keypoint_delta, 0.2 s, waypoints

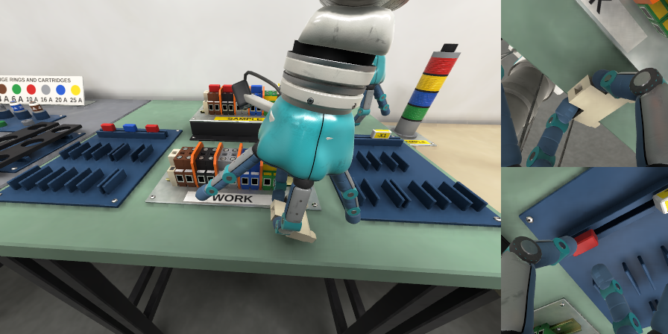R 204 150 380, 0 100 0, 18 1 -98, 22, tips 0 -18 123, 96 0 108, 0 17 123, -90 0 114. L 34 167 145, -13 99 0, 7 1 100, 22, tips 0 18 122, 91 0 113, 0 -17 122, -86 0 116. Base. Head 7 36. Camera 207, 0 59 81, 100 0 0

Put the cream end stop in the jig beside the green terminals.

R500500500499500504501500496t500501500i500500500m500500500r496500497 L526504498468493497469493506t500499500i501500500m500502499r500500499 B500500500
